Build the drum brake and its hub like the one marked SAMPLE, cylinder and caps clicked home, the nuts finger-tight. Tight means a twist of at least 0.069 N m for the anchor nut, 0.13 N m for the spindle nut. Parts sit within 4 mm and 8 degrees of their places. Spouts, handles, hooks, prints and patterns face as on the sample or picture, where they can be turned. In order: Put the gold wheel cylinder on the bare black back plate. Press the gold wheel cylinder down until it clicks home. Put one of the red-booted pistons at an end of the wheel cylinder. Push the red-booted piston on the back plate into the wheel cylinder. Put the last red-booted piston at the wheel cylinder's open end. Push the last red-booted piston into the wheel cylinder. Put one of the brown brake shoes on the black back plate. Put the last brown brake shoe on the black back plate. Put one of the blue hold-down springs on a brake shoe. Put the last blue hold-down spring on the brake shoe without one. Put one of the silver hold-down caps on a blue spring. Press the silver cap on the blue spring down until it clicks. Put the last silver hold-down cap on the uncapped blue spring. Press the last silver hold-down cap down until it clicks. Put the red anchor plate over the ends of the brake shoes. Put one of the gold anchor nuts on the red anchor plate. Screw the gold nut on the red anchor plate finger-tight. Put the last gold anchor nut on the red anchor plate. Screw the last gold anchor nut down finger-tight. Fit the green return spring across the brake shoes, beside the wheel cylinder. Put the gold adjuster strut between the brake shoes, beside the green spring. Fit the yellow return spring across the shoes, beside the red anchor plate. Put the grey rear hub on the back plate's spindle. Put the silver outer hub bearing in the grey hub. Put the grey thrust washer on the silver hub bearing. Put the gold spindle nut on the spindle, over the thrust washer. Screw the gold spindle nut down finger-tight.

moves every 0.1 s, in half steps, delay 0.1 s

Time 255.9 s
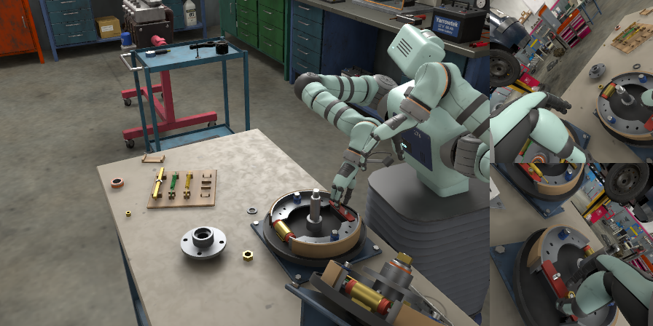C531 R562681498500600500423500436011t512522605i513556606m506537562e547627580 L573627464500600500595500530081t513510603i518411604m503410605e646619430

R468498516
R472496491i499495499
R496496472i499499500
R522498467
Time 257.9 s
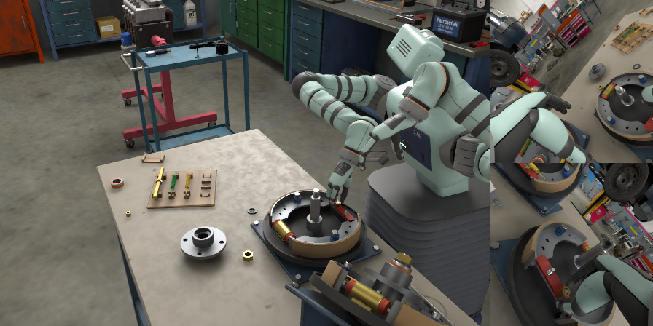C531 R559681499500600500423500436010t513523605i513555605m506537562e546627582 L573627464500600500595500530081t513510603i518411604m503410605e646619430

hold
hold
R500496517
R500496527
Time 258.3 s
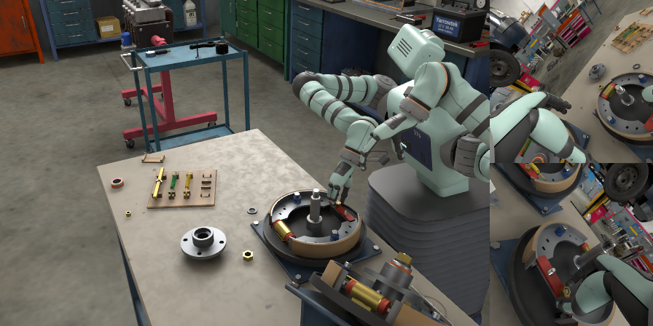C531 R560681499500600500423500436010t513523605i513555605m506537562e546627582 L573627464500600500595500530081t513510603i518411604m503410605e646619430

R487498510
R478498486
R497498470
R521498468
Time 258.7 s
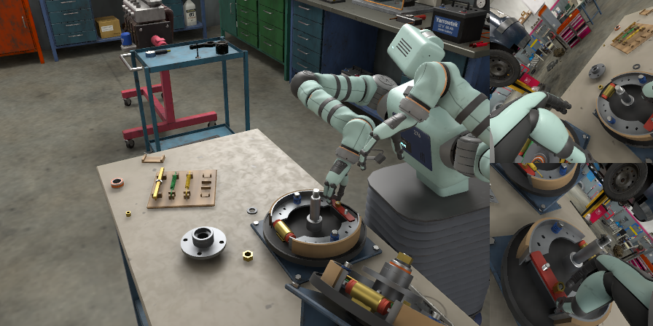C531 R557681500500600500423500436010t513523605i513555605m506537562e545628584 L573626464500600500595500530081t513510603i518411604m503410605e646619430

R533496492
R532496517t506504499
R509496532t502502499
R481496536
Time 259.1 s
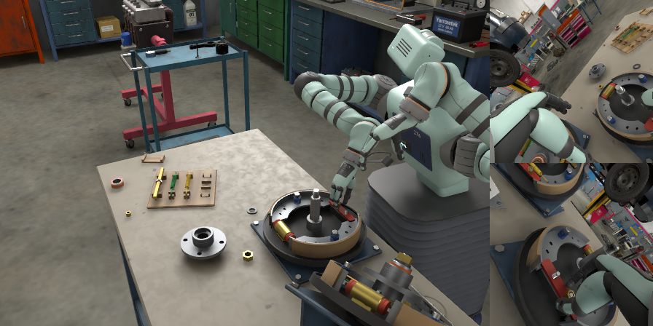C531 R562681498500600500423500436010t513523605i513555605m506537562e547626580 L573627464500600500595500530081t513510603i518411604m503410605e646619430

R468498516
R470498493
R496496472
R524496468
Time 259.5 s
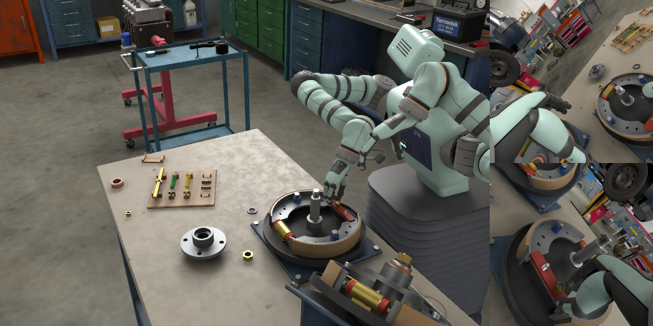C531 R556681501500600500423500436010t513523604i513556605m506537562e545627584 L573627464500600500595500530081t513510603i518411604m503410605e646619430

R536496489
R532498514t505503500
R508498533
R481496538t500501500
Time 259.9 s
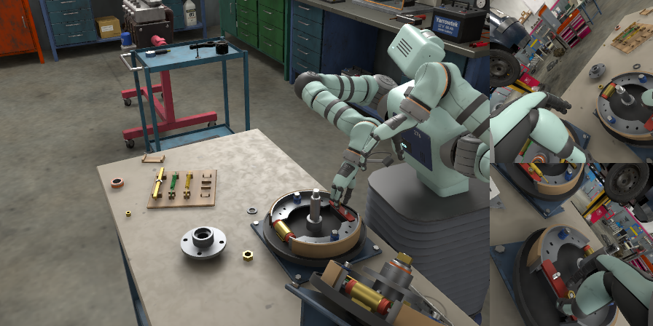C531 R562681498500600501423500436011t513523604i513556605m506537562e547626580 L573627464500600500595500530081t513510603i518411604m503410605e646619430

R468498516
R472498491e494524498
R496496472
R521498468
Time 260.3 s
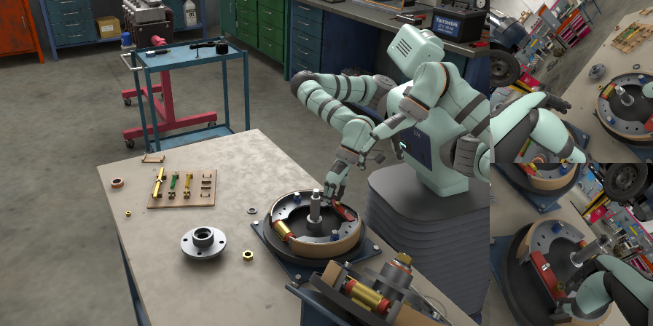C531 R557681501500600500423500436010t513523604i513556605m506537562e545628584 L573627464500600500595500530081t513510603i518411604m503410605e646619430

R533496490
R533496512t506503500
R508496519t503502500
R482496514t501500500
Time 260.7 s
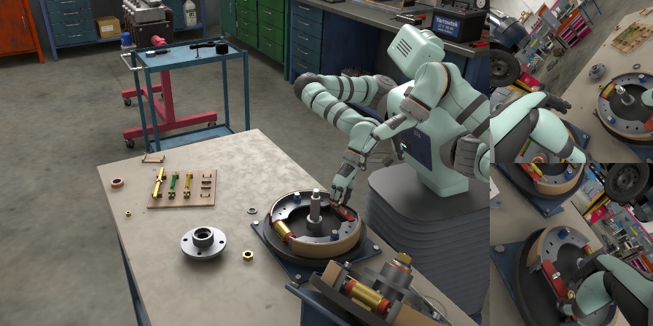C531 R562681498500600500423500436011t512523604i513556605m506537562e547627580 L573627464500600500595500530081t513510603i518411604m503410605e646619430

R481498508
hold
hold
hold
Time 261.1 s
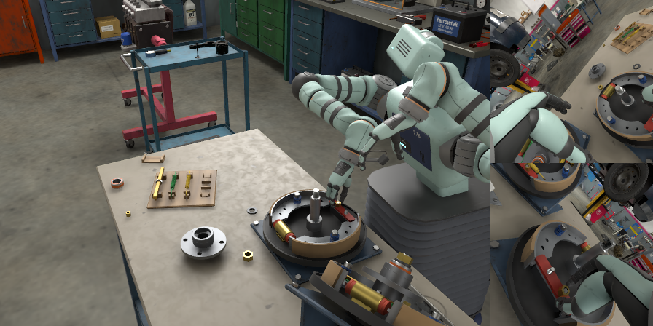C531 R559681499500600500423500436010t513523604i513556605m506537562e546628582 L573627464500600500595500530081t513510603i518411604m503410605e646619430

hold
hold
R500498503500496500500
R500496503500488500500
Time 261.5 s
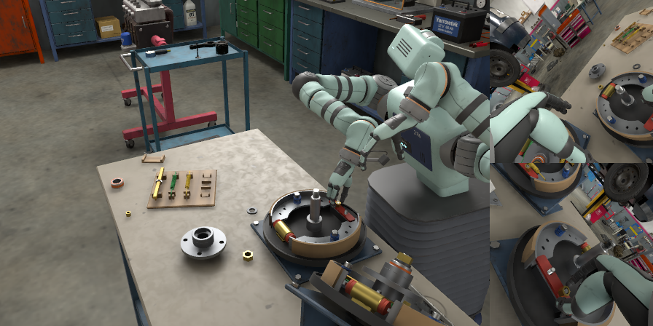C531 R559681499500600500423500436010t513523604i513556605m506537562e546627582 L573627464500600500595500530081t513510603i518411604m503410605e646619430

R500496503500480500500
R499498502500476500500
R498498503499472502500
R498498503497468500500
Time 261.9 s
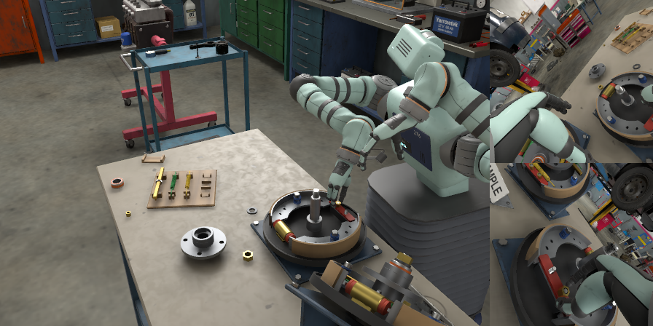C531 R559681499500600501432500426010t513523604i513556605m506537562e544631585 L573627464500600500595500530081t513510603i518411604m503410605e646619430

R498498503498468499500
R500498503500468500500
R500496503500470500500
R499496502500474500500
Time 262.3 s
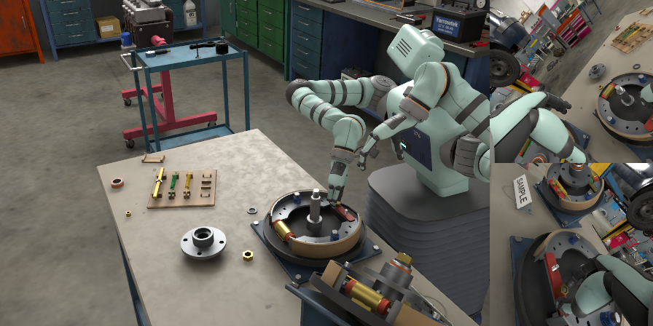C531 R558681499500600500452500412010t513523604i513556605m506537562e542636590 L573627464500600500595500530081t513510603i518411604m503410605e646619430

R498498503500482500500
R500498503500488500500
hold
R500498503500498500500
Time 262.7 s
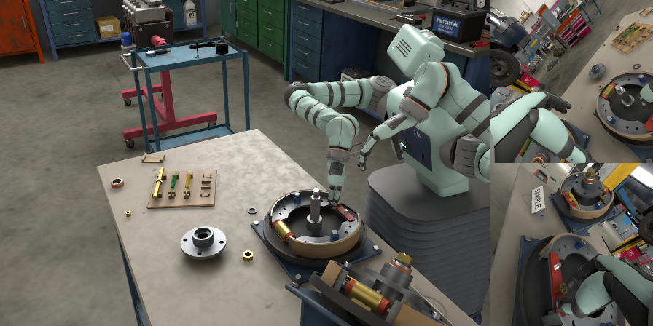C531 R558681499500600500466500406010t513523604i513556605m506537562e541639592 L573627464500600500595500530081t513510603i518411604m503410605e646619430

hold
Rt499500500
Rt506500501i504500500
Rt514499500i505500500
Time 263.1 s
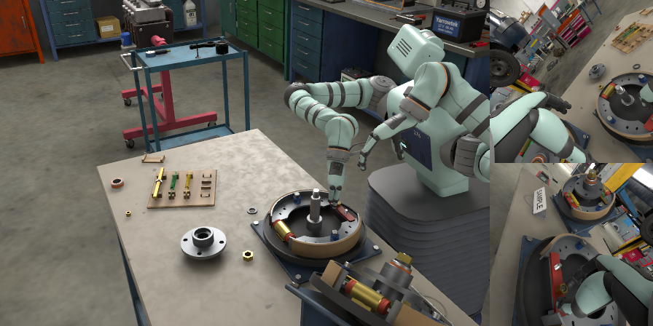C531 R558681500500600500467500406010t513523604i513556605m506537562e541640592 L573627464500600500595500530081t513510603i518411604m503410605e646619430

R503498502t515499500
R503498502t514499499
Rt502500500
Rt494500500
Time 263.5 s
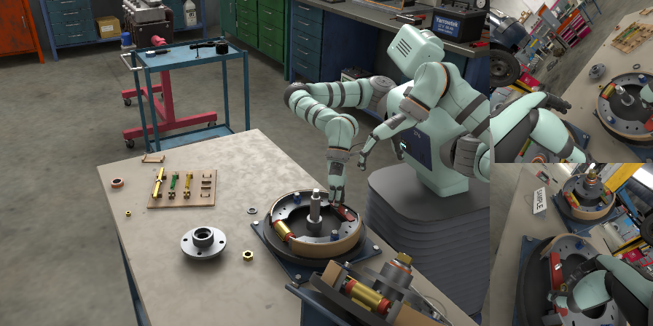C531 R558681499500600500467500406011t530522604i518556605m506537562e541640592 L573627464500600500595500530081t513510603i518411604m503410605e646619430

Rt492500501
Rt494500500
hold
hold
Rt499515499i500487498
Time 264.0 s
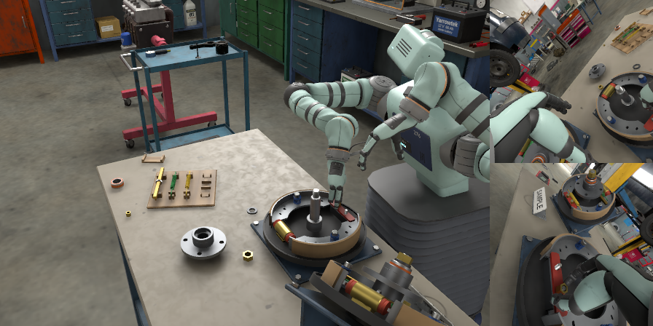C531 R558681500500600500467500406011t521522605i518556605m506537562e541639592 L573627464500600500595500530081t513510603i518411604m503410605e646619430

Rt500520496i499480492
Rt500520496i499480492
Rt498531488
Rt496532486
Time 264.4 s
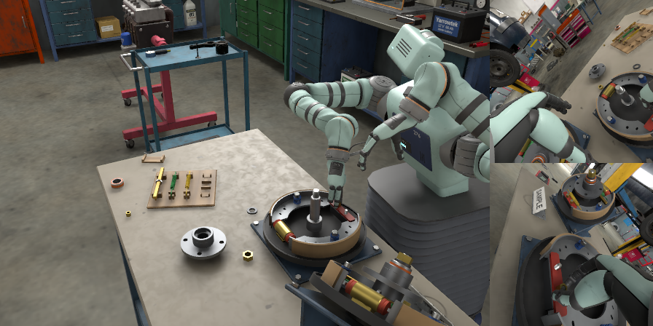C531 R558681500500600500467500406003t523527605i517549604m506537562e541639592 L573627464500600500595500530081t513510603i518411604m503410605e646619430

hold
Ri499483493
Rt498529487
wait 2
Rt498529487
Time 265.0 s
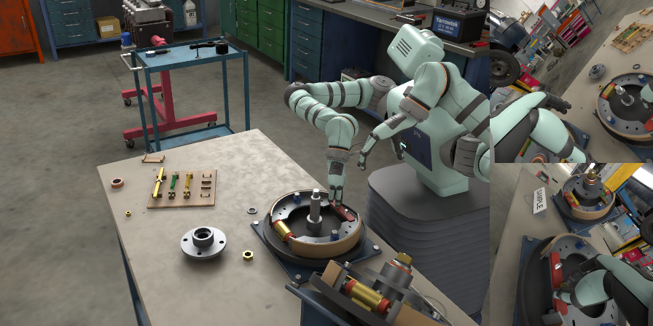C531 R558681500500600500467500406001t524530605i520550605m506537562e541639592 L573627464500600500595500530081t513510603i518411604m503410605e646619430

hold
R502498501500502500500t499529487
R502498501500516500500
R502498501500530500500t500528487
R503498502499536502500i497482492
R503498502499538502500t502528487
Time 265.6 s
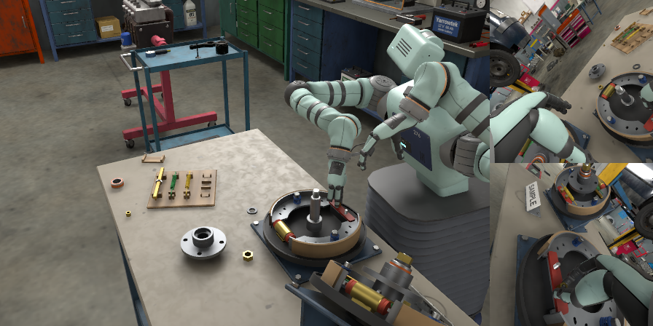C531 R558681500500600501456501410001t523530605i520551605m506537562e541637591 L573626464500600500595500530081t513510603i518411604m503410605e646619430

R502498501500540500500t504528487
R502498501500538500500t506528487
R503498500500524500500
Rt508528487
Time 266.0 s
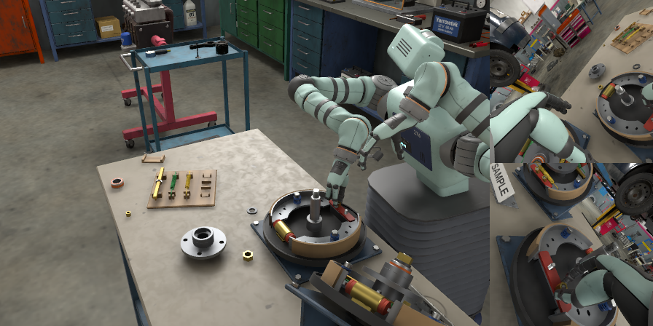C531 R558681501500600500433500426001t521530606i522551605m506537562e544631586 L573626464500600500595500530081t513510603i518411604m503410605e646619430

hold
hold
R502490507t497514492
R506482509
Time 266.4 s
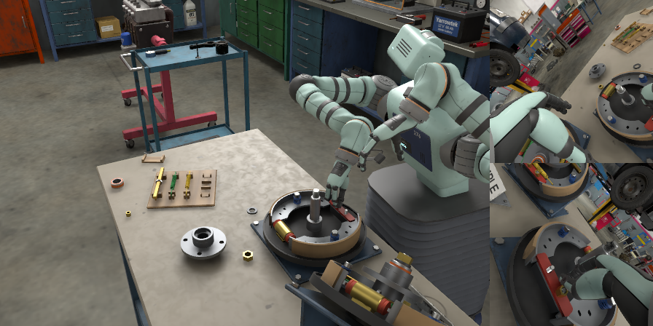C531 R558681499500600500430500429000t530551597i520546604m506537562e544630585 L573627463500600500595499530081t513510603i518411604m503410605e646619430

R507480508
R505484506
hold
hold
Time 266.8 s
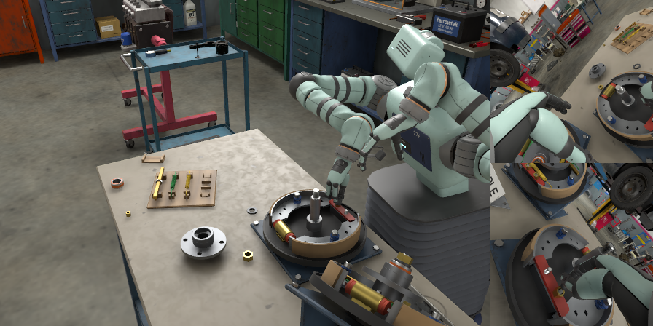C531 R558679500500600500430500429000t530551596i520546604m506537562e545628585 L573627464500600500595500530081t513510603i518411604m503410605e646619430

R500498503
hold
hold
hold
hold
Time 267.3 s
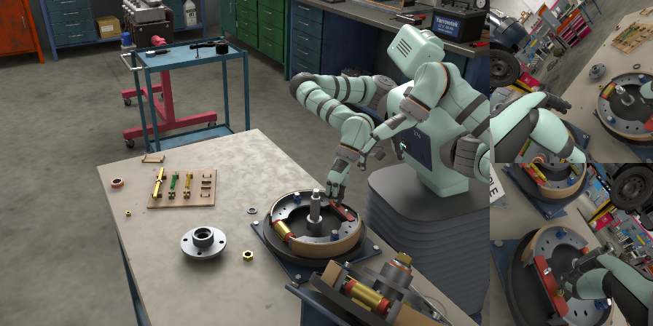C531 R558679500500600500430500429000t529551597i520545603m506537562e545629585 L573627464500600500595500530081t513510603i518411604m503410605e646619430

Rt496503498i498492497
Rt491477508i498511502
Rt492478507
R502496504t493477507
Rt494477504
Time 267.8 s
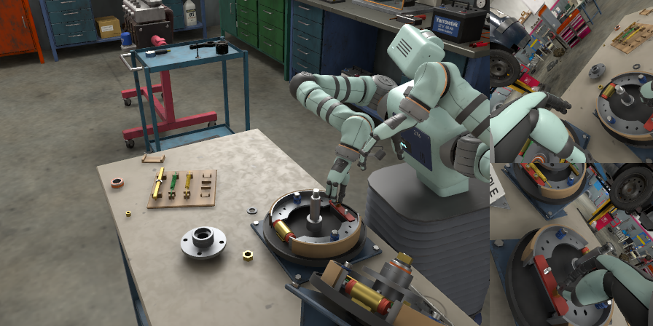C531 R558678500500600500430500429000t523536602i518553605m506537562e545629585 L573627464500600500595500530081t513510603i518411604m503410605e646619430

Rt495475502
Rt498483500
Rt501499500
Rt502508500
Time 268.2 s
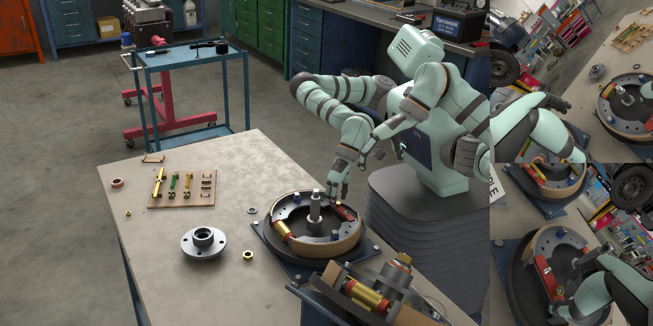C531 R558679500500600500430500429021t519512605i518556605m506537562e545629585 L573627464500600500595500530081t513510603i518411604m503410605e646619430

Rt501509500
hold
Rt500503500
hold
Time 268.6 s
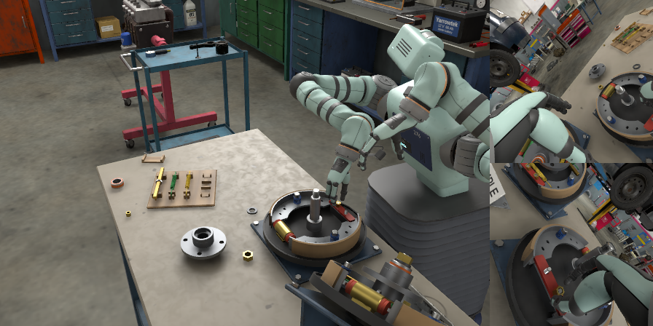C531 R558679500500600500430500429013t520521605i518556605m506537562e545629585 L573627464500600500595500530081t513510603i518411604m503410605e646619430

R500498503500494500500
R500500503500488500500
R500500503499480502500
R500500503499474502500
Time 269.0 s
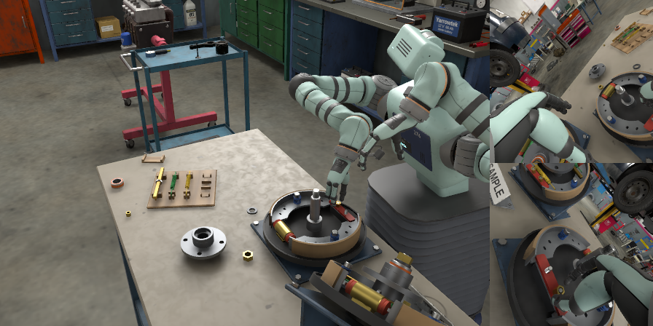C531 R558679500500600501435500424012t520522605i518556605m506537562e544630586 L573627464500600500595500530081t513510603i518411604m503410605e646619430

R503502502500470500500
R503502502500468500500
R500504503500468500500
R500502503498472499500
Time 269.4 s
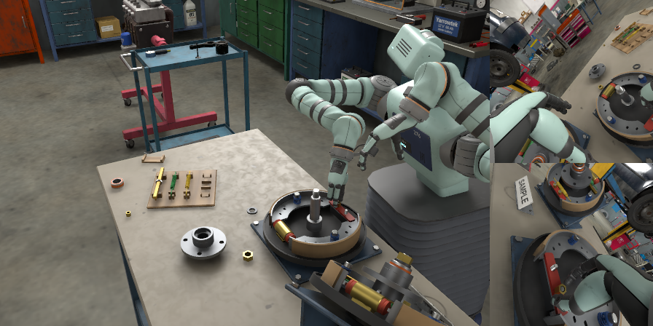C531 R558680500499600500454500411012t520522605i518556605m506537562e542635590 L573627464500600500595500530081t513510603i518411604m503410605e646619430

R502500501498480499500
R502500501500486500500
hold
hold
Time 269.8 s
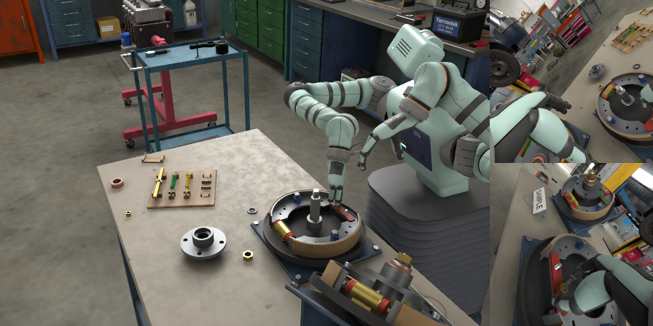C531 R558681500500600500467500406012t520522605i518556605m506537562e541639592 L573627464500600500595500530081t513510603i518411604m503410605e646619430

hold
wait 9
Rt501517498i500488499
Rt501520496i499480492
Rt500518496i499480492
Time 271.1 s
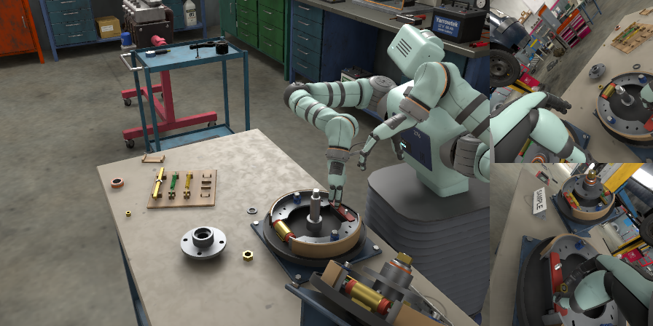C531 R558681500500600500467500406006t522527605i518554606m506537562e541639592 L573627464500600500595500530081t513510603i518411604m503410605e646619430

Rt499526490
Rt499533484
Rt500532484
Rt502530485i498482493
Rt503528486i498481492
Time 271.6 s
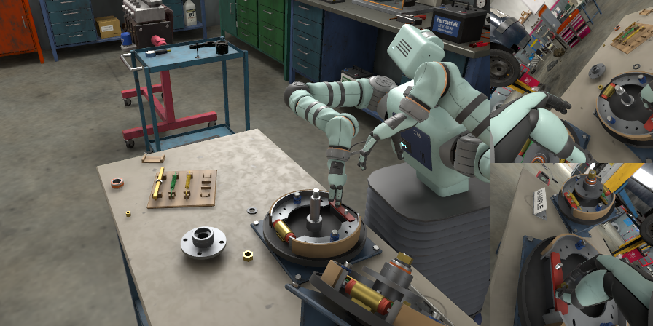C531 R558681500500600500467500406000t521532605i519552605m506537562e541639592 L573626464500600500595500530081t513510603i518411604m503410605e646619430

Rt505528486i499480492
hold
hold
hold
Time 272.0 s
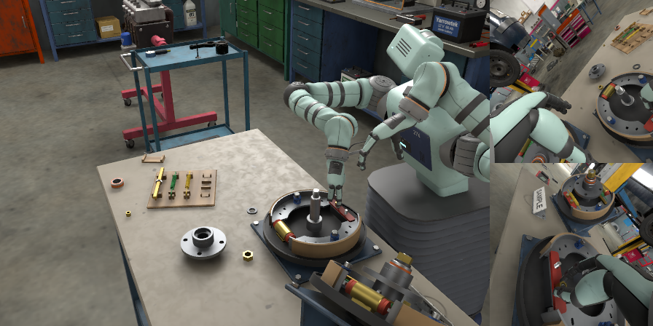C531 R557681500500600500467500406000t525531605i526551605m506537562e540639592 L573627464500600500595500530081t513510603i518411604m503410605e646619430

R507498500500516500500
R509498502500532500500
R507498500500536500500
R507498500498538499500
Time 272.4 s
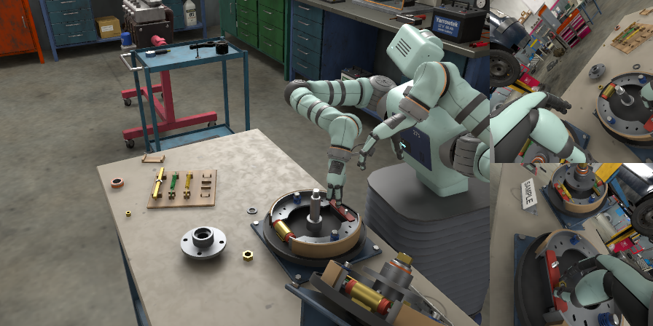C531 R557681501500600501453500412000t523531605i527551605m506537562e541637591 L573626464500600500595500530081t513510603i518411604m503410605e646619430

R507498500498538499500
R506498499500536500500
R504498498500524500500
hold
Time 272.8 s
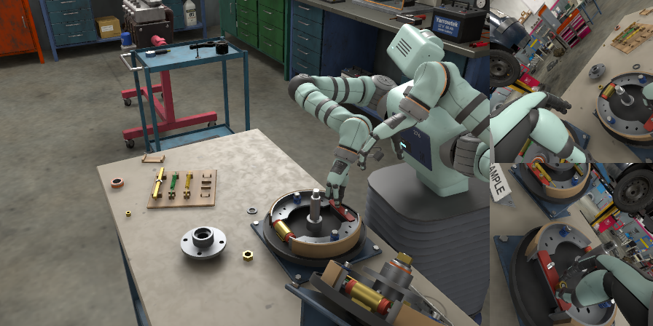C531 R558681501500600500431500427000t520532605i527551605m506537562e544631587 L573626464500600500595500530081t513510603i518411604m503410605e646619430

R501498498
hold
Rt506513495i498496499
Rt508485498i497507500
Rt511487497i497508500
